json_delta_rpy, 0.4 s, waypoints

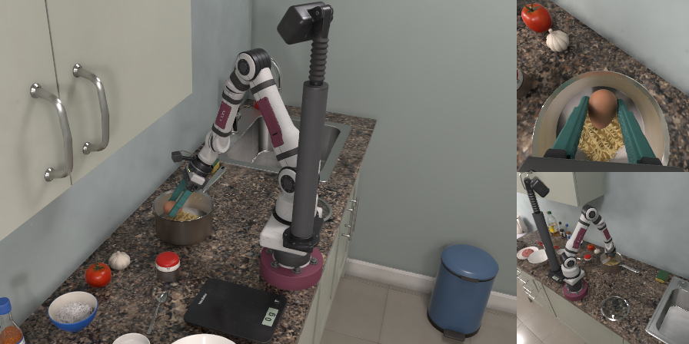R 377 -42 86, 46 32 -83, 57 -82 0, 42. Camera -249 1157 949, 26 -84 -48, -95 -32 4

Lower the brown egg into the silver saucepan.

{"arm": {"position": {"x": 0.0, "y": -0.1, "z": -32.0}, "rotation": {"roll": -0.4, "pitch": 0.1, "yaw": 0.2}, "grip": 0.50}}
